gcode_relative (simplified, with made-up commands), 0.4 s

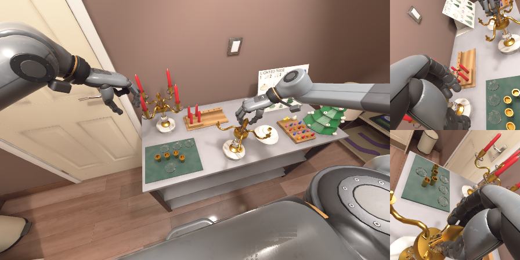R 453 -357 262, 1 2 -100, 41 91 2, 25, tips 17 26 123, 25 68 125, 6 67 124, -13 41 62. L 508 102 410, 2 -1 -100, -48 88 -2, 39, tips 17 -19 124, 26 -75 125, 6 -75 125, -13 -40 67. Base. Head -16 50. Camera 124 -22 690, 62 -17 -77, -27 -96 0

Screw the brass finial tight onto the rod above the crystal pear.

T1 G91 G1 X0.8 Y-0.9 Z0.1 A-0.3 B-0.6 C44.4 S26.1
T1 M100 (middle) 0.0 1.2 1.0
T1 M100 (ring) 0.1 -0.2 1.8
T2 G91 G1 X0.0 Y0.0 Z0.0 A0.0 B0.0 C0.0 S39.5
